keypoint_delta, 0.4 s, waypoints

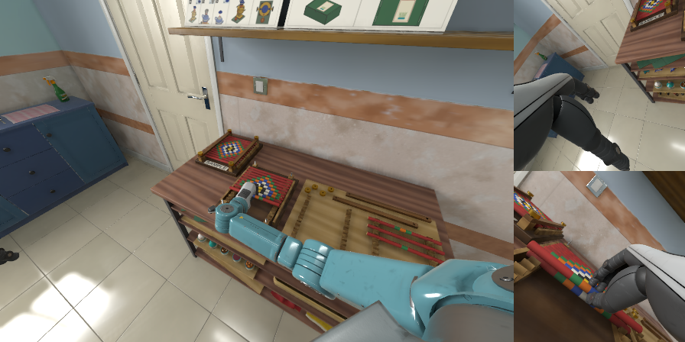R -17 562 495, 25 83 50, 38 -56 74, 8, tips 15 35 124, 24 58 125, 7 59 125. L -430 327 87, 0 100 0, 37 0 -93, 96, tips 15 12 123, 21 -106 124, 4 -106 125. Base. Head -22 41. Camera 1432, 0 65 76, 100 0 0

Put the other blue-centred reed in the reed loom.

R501521500501495506495505494t501508498i500497499m499497498 L500500500 B500500500 E500500
